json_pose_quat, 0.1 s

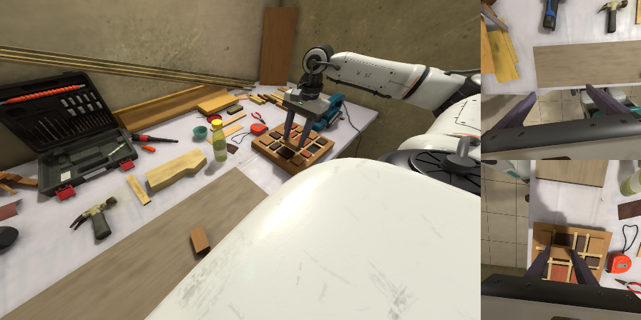R 300 -531 94, 0 1 -100, 99 -11 0, 54. L 330 331 225, 0 0 -100, 0 -100 0, 128. Base. Camera 125 -59 463, 48 -51 -71, -73 -68 0
{"right": {"position": [0.300, -0.531, 0.094], "rotation": [0.003, -0.747, -0.665, -0.004], "gripper": 0.054}, "left": {"position": [0.330, 0.331, 0.225], "rotation": [0.001, 1.000, -0.001, 0.002], "gripper": 0.128}, "base": [0.000, 0.000, 0.000]}

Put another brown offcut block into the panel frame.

{"right": {"position": [0.302, -0.560, 0.086], "rotation": [0.000, -0.740, -0.673, 0.000], "gripper": 0.044}, "left": {"position": [0.329, 0.331, 0.225]}}
